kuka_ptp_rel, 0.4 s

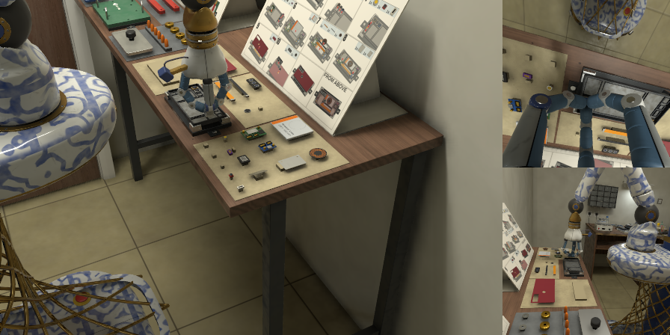R joints 8 26 0 131 -2 23 -81, 399 -51 839, 0 -1 -100, 26 96 -1, 1, tips 0 -8 133, 8 5 133, -7 4 133. Torso joints 526. Base. Camera 36 -980 1436, 36 72 -60, 89 -45 -2

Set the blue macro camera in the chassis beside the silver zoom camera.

PTP_REL {A1 -12.38, A2 1.74, A3 -0.27, A4 -3.28, A5 0.35, A6 1.62, A7 11.81}
GRIP(0.1)
